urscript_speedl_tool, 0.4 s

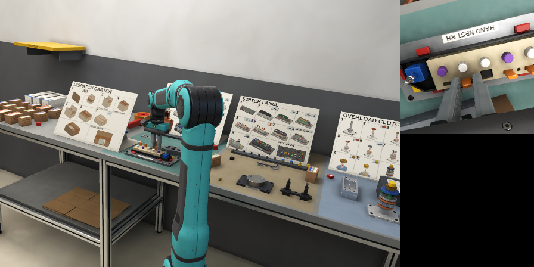R -160 549 1390, 0 100 0, -91 0 41, 17. Base. Camera 601, 3 32 95, 100 -9 0

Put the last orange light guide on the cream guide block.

speedl(in_tool([0.000, 0.000, -0.019, 0.00, 0.00, 0.00]), a=5)
rq_move(207)
set_base([0.000, 0.000, 0.000])
